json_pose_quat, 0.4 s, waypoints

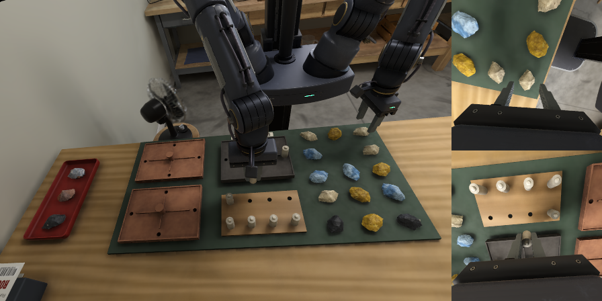R 536 -178 91, 1 0 -100, 0 -100 0, 18. L 342 200 62, 0 0 -100, -99 -17 0, 53. Base. Camera 875 -195 615, -64 -8 -77, 0 99 -11
{"right": {"position": [0.536, -0.178, 0.091], "rotation": [0.001, 1.000, 0.002, 0.003], "gripper": 0.018}, "left": {"position": [0.342, 0.200, 0.062], "rotation": [0.001, 0.765, -0.644, -0.002], "gripper": 0.053}, "base": [0.000, 0.000, 0.000]}

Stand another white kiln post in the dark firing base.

{"right": {"position": [0.495, -0.164, 0.106], "rotation": [0.000, 1.000, 0.000, 0.000], "gripper": 0.000}}
